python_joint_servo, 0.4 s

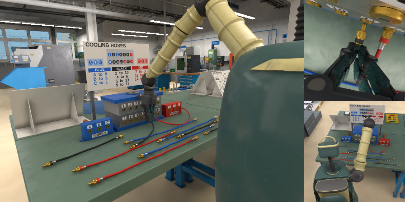R joints 146 17 -4 105 -20 -39 16, 725 -383 61, 3 -1 -100, -24 -97 0, 9. Torso joints 549. Base. Camera 73 458 391, 59 -78 -21, -80 -59 -3
arm.servo_j([2.542, 0.302, -0.063, 1.829, -0.341, -0.674, 0.278])
arm.gripper.move(0.009)
torso.move(0.549)
base.move(0.000, 0.000, 0.000)

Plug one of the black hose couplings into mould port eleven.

arm.servo_j([2.521, 0.304, -0.056, 1.791, -0.335, -0.696, 0.272])
arm.gripper.move(0.000)
